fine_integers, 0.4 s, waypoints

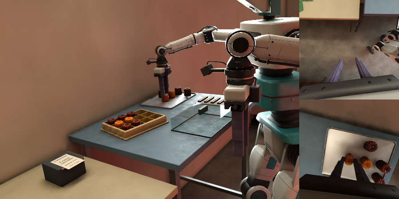R 462 -517 51, 0 0 -100, -58 -81 0, 38. L 363 490 169, 0 0 -100, -51 -86 0, 50. Base. Camera 597 1148 508, -2 -96 -28, -99 5 -10
46221,-51670,5115,-29913,9550,52,3767,36285,49034,16882,-30246,8369,17,4999,0,0,0

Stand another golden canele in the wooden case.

46214,-51671,5711,-29910,9552,51,3504,36270,49058,16888,-30242,8367,9,4999,0,-3,-3
